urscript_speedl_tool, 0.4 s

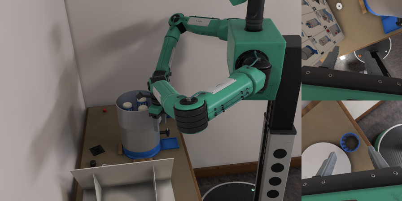R 29 997 1686, 13 93 35, 94 0 -35, 74. L -10 841 1203, 0 100 1, 49 -1 87, 58. Base. Camera 1150, -3 51 86, 100 6 0

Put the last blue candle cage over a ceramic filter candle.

speedl(in_tool([-0.003, -0.008, 0.062, 0.00, 0.00, 0.00]), a=5) # right
rq_move(83) # right
speedl(in_tool([0.000, 0.002, -0.001, 0.00, 0.00, 0.00]), a=5) # left
rq_move(120) # left
set_base([0.000, 0.000, 0.000])
